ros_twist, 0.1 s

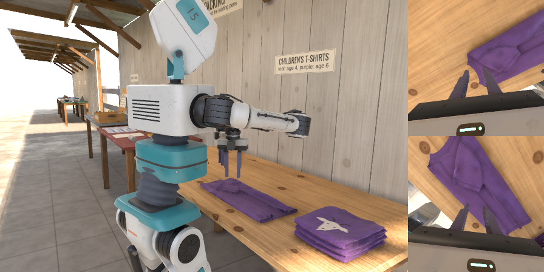R 338 -66 114, 1 -1 -100, 46 -89 1, 42. L 469 114 112, -3 1 -100, -57 -82 1, 42. Base. Camera -606 -830 506, 70 70 -18, 71 -71 0

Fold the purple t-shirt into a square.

right_twist: {linear: {x: -0.008, y: 0.105, z: -0.010}, angular: {x: 0.01, y: -0.04, z: -0.63}}
right_gripper: {position: 0.042}
left_twist: {linear: {x: 0.075, y: -0.017, z: -0.014}, angular: {x: 0.01, y: 0.06, z: 0.35}}
left_gripper: {position: 0.042}
cmd_vel: {linear: {x: 0.000, y: 0.000}, angular: {z: 0.00}}
